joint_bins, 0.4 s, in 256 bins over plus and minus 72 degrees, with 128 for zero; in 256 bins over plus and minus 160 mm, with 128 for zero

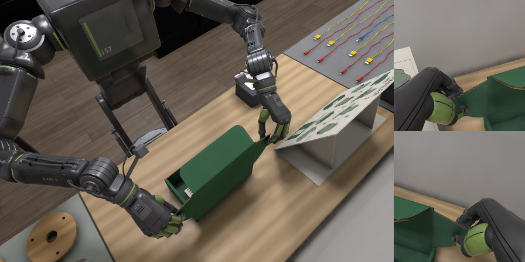R joints 62 46 -70 94 52 -45 61, 597 -149 181, 9 43 -90, 100 -2 9, 1, tips 16 42 121, 21 57 124, 4 58 124, -13 56 122, -27 58 109. L joints 46 48 -50 101 44 -53 60, 580 189 183, 15 -42 -89, -99 -13 -11, 5, tips 15 -37 124, 21 -57 125, 4 -56 125, -13 -57 121, -27 -58 109. Torso joints 452. Base. Camera 819 -171 807, -52 28 -81, 60 80 -10

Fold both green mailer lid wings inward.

128 128 128 128 128 128 128 0 129 138 125 128 124 126 128 126 127 129 128 128 128 128 128 128 128 128 128 128 128 128 0 128 126 128 128 129 127 128 129 128 128 133 128 128 132 128 128 128 128 128
